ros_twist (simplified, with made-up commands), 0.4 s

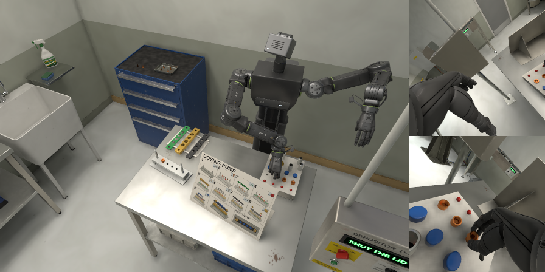R 467 112 975, 0 0 -100, 99 12 0, 15, tips 13 26 104, 20 54 105, 5 53 105, -8 34 53, -17 33 48. L 392 414 1302, 0 0 -100, -100 0 0, 81, tips 13 10 103, 18 -89 104, 3 -90 105, -11 -90 102, -24 -88 86. Base. Camera 1384 92 2197, -64 -27 -72, -34 94 -5

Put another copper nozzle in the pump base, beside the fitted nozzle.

right_twist: {linear: {x: -0.001, y: -0.112, z: 0.077}, angular: {x: 0.01, y: 0.02, z: 0.00}}
right_gripper: {position: 0.001}
right_thumb: {thumb_x: 0.000, thumb_y: 0.000, thumb_z: 0.000}
right_index: {index_x: 0.000, index_y: 0.000, index_z: 0.000}
right_middle: {middle_x: 0.000, middle_y: 0.000, middle_z: 0.000}
right_ring: {ring_x: 0.000, ring_y: 0.000, ring_z: -0.003}
right_little: {little_x: -0.001, little_y: 0.000, little_z: -0.004}
left_twist: {linear: {x: 0.000, y: 0.000, z: 0.000}, angular: {x: 0.00, y: 0.00, z: 0.00}}
left_gripper: {position: 0.081}
left_thumb: {thumb_x: 0.000, thumb_y: 0.000, thumb_z: 0.000}
left_index: {index_x: 0.000, index_y: 0.000, index_z: 0.000}
left_middle: {middle_x: 0.000, middle_y: 0.000, middle_z: 0.000}
left_ring: {ring_x: 0.000, ring_y: 0.000, ring_z: 0.000}
left_little: {little_x: 0.000, little_y: 0.000, little_z: 0.000}
cmd_vel: {linear: {x: 0.000, y: 0.000}, angular: {z: 0.000}}
